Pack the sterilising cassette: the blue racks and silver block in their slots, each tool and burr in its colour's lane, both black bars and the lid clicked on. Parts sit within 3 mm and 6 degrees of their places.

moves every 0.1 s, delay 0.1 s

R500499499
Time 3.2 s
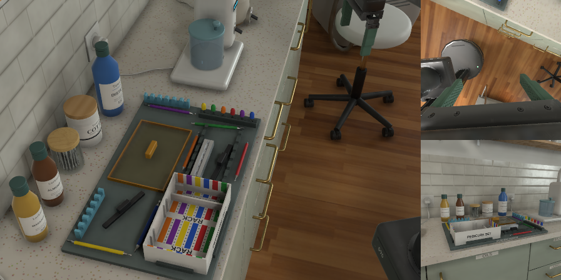C545 R585680512500600500480500598110e626610430

B505500500
R500500499 B516500500
B526500500
B527500500
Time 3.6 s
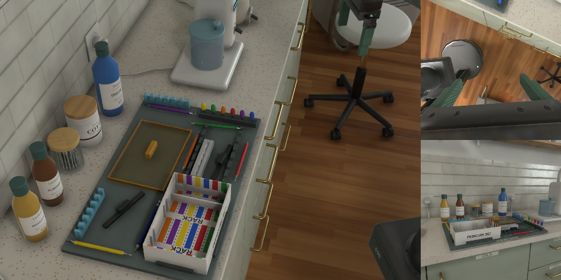C545 R580680511500600500480500598110e621610429

B517500500
hold
hold
hold
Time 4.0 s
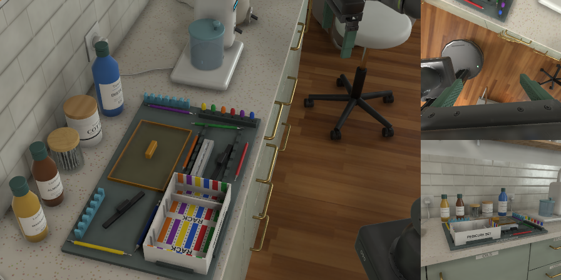C545 R575680510500600500480500598110e616610428

hold
hold
hold
hold
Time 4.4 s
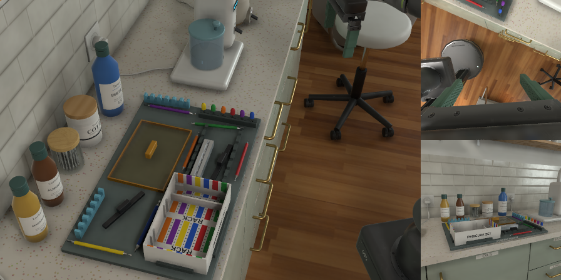C545 R575680510500600500480500598110e617610428

R490503501500501500460
R479508504500503500460
R464513508500504500460
R454517510500505500500
R448519512500506500460
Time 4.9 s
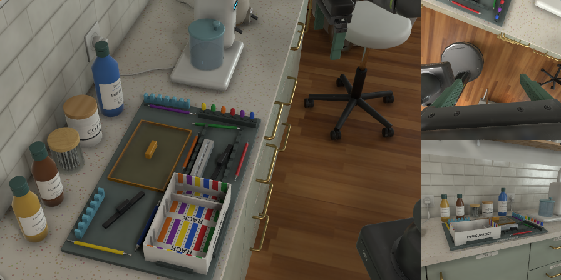C545 R567683512500600500484500599104e612611433

R447520512501506500460
R447520512501506501460
R447519512500506501500
R448519512500506501500
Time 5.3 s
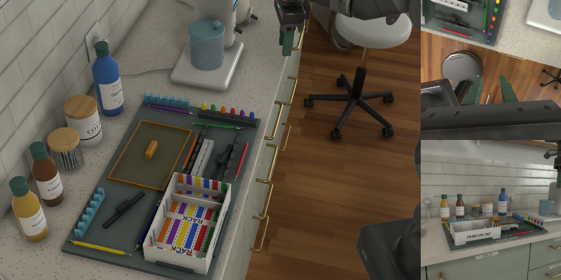C545 R541693518501600500494500600024e593618446

R447520512500507501500
R448519512500507501500
R448519512500506500500
R448519512501506500500
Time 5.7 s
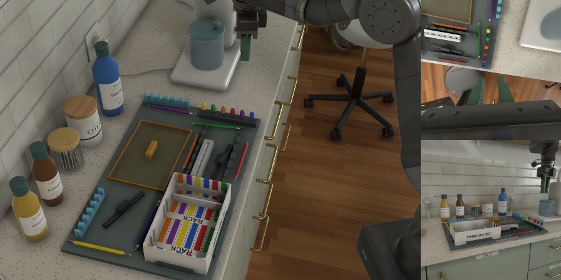C545 R519702524500600499504501600024e576628456

R447520512501506501500
R448520512500506501500
R449521513500506501500
R451525512500506501500
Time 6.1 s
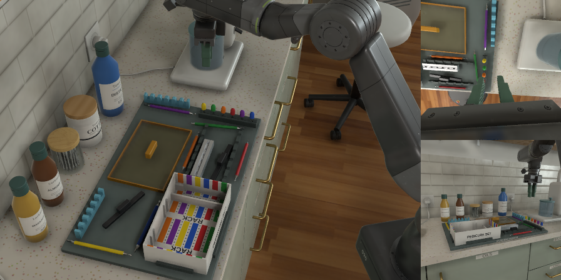C545 R496710529501600499513500599024e558646464

R454529511501506501500
R463536509501505500500
R472540506500503500500
R485534503
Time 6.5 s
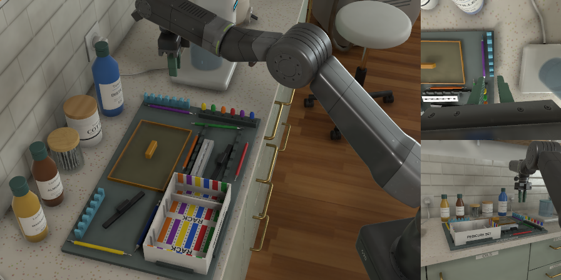C545 R477725534501600500520500598024e543669470

R495523501
R500510500
hold
hold
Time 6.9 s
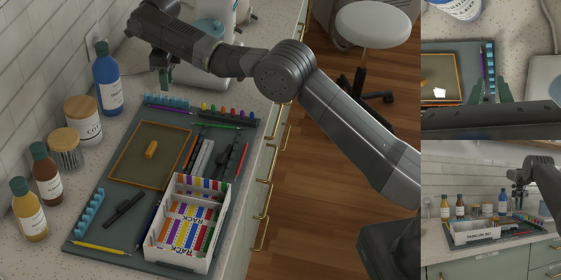C545 R474734535501600500521500598024e542672471

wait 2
R502498499
R503497498
hold
R502498499
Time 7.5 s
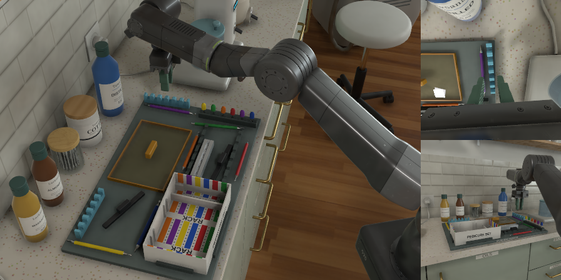C545 R475733534500600500521500598024e542671471

hold
hold
R500503500501501501500
R498507501
R499513500
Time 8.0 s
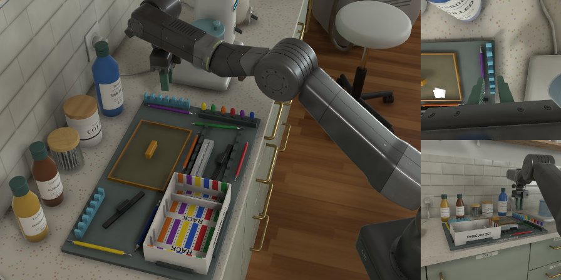C545 R474734535500600500521500598024e542671471

R500518499
R501521499
R501522499
R501517499
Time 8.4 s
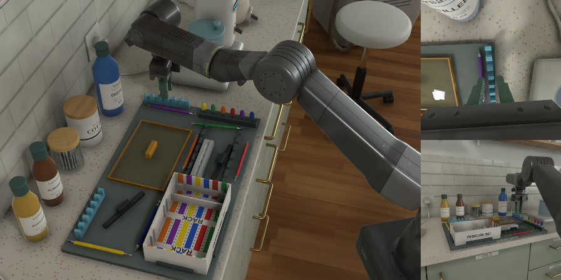C545 R474742535500600500521500598024e541673471

R501510499
hold
hold
R502499500500500501476
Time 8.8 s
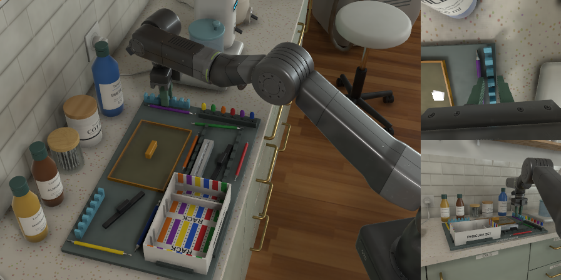C545 R474747535500600500521500598024e541674472

hold
hold
hold
hold
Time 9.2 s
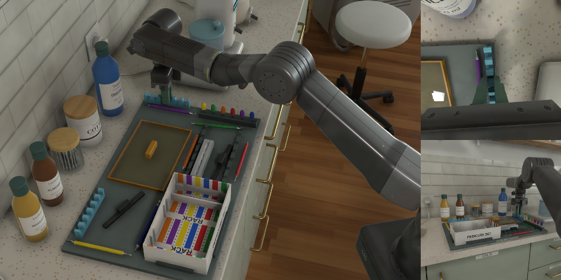C545 R474747535499600500521500598011e541673472

hold
R502486493
R504473485
R506461474
R508459466
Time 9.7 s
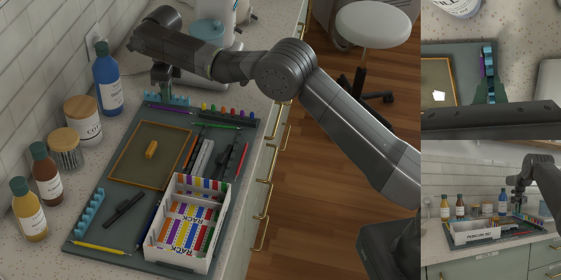C545 R475740531499600500522500598011e544664467

R509464457500501500500
R511474451
R512484446
R513492444500500501500
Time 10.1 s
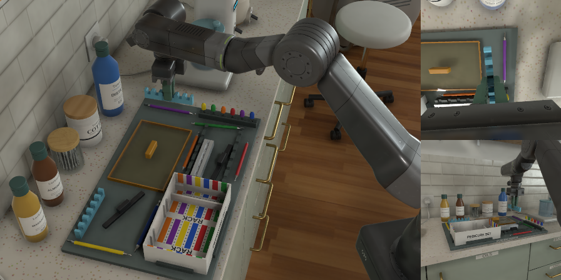C545 R478727512499600501522499597011e552646454

R513497443500501501500
R512499443
R512499443500501500500
R512499444500501501500
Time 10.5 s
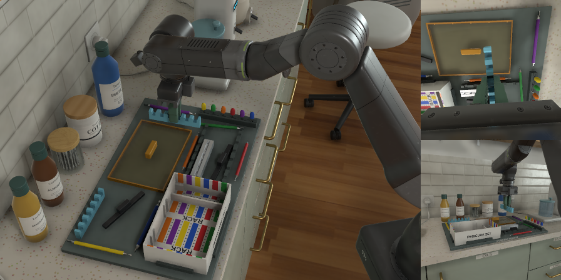C545 R483726488498600501524499597011e560633441

R513499444
R513500443
R512500443500501501500
R512501443
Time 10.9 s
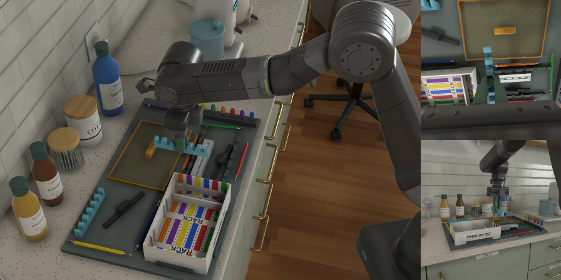C545 R488726464497600502524499597011e568626429

R512504445
R512508447499501501500
R510509457
R508507469
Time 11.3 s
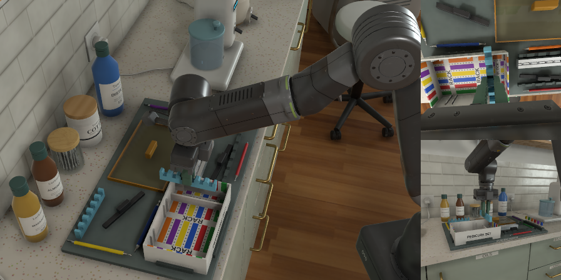C545 R493729441495600502526500597011e573622420

R504504484
hold
R501499500
hold
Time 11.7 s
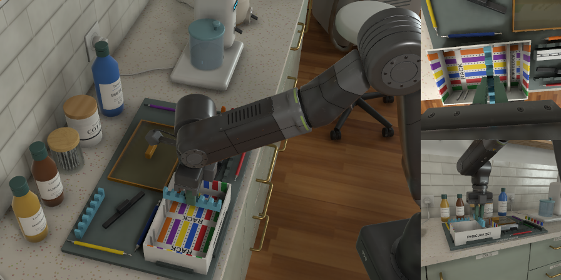C545 R494730435495600501526500597011e573622418

hold
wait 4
R500504501501500500500
R500507502502500500500
R501506501
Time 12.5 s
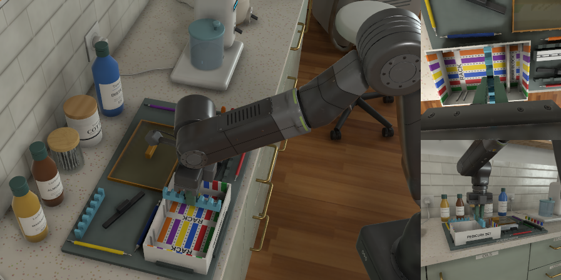C545 R494732436495600502526499597011e572622418

R503504499
R503505499500500499500
R501507500499500497500
R500514500499500497500
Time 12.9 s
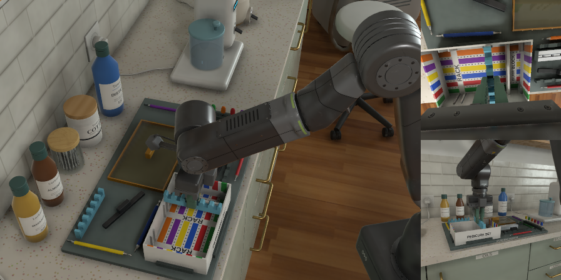C545 R494734436497600503526498597011e571623418

R500520500
R501521500500500499500
R501519500
R501514500
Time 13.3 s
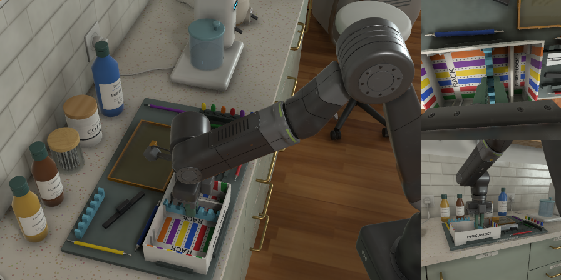C545 R494743436500600502526498597011e565627418

R501508500
R502503500
hold
R501500500
hold
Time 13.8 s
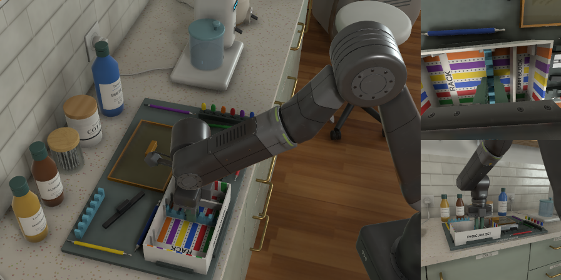C545 R494746436499600502526499597011e564628418

R501500500500500500510
R501500500500500500508
hold
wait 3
R500498500
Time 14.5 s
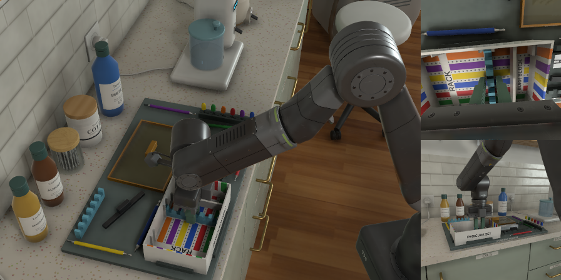C545 R494746436500600502526498597019e563628418

R498491500
R495482500
R489470500500497500500
R481463500500492500500
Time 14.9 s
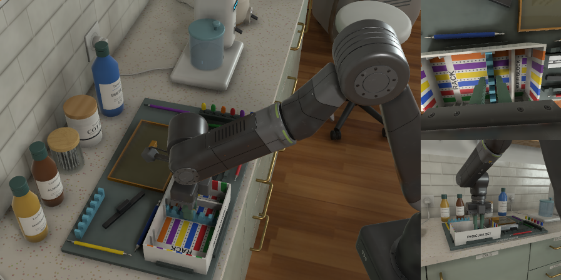C545 R491739436499600502525498597019e565626418

R473469500500482500500
R468481501500473500505
R468492501500469499500
R469498501500468499500
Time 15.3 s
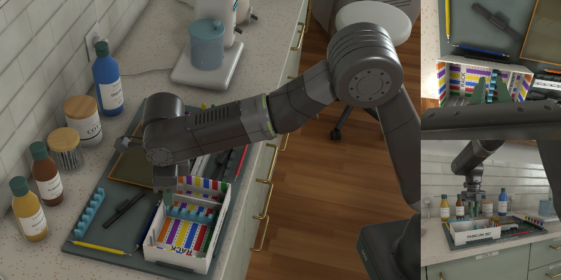C545 R478730436500600501490499599019e560630418

R470500501500468500500
R471501502500468500500
R471501501500468500500
R469502501499467500500
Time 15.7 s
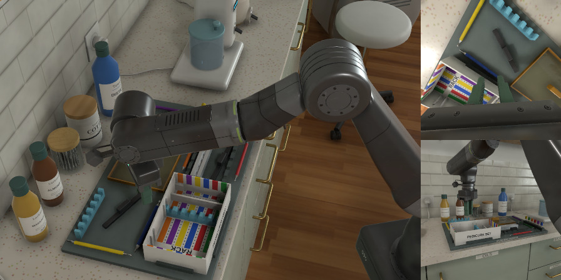C545 R467730437500600501451499587024e553636419

R467503501499467500500
R465507502500468500500
R460512501500469501500
R457517501500471501500
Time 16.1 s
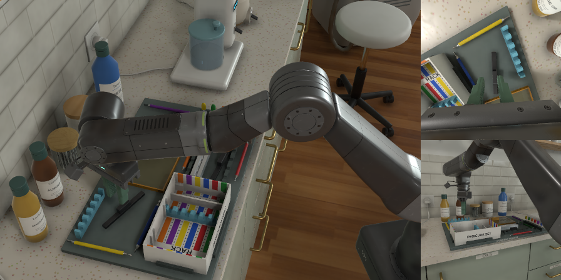C545 R449733438500600500413500549024e538652419

R463518501500478500500
R474515501500486500500
R487507500500493501500
hold
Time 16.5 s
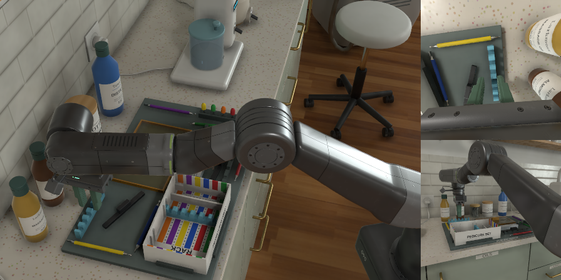C545 R437740438501600500404501528024e527669420

hold
hold
R500506500
R499512501
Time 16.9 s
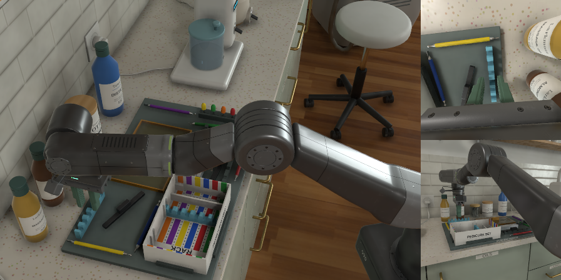C545 R437741438500600500404500528024e527669420

R500514501
R501511500
R502508499
R501504499
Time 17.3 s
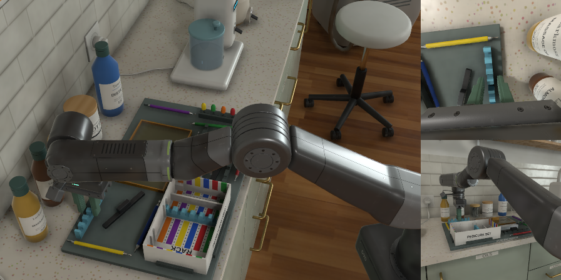C545 R437746439500600500404500528024e526671420

R501501499
hold
R501499500500499500476
R501499500
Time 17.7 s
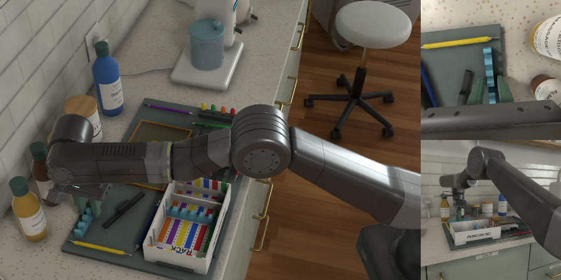C545 R437746439500600500404500527024e526671420

hold
hold
hold
hold
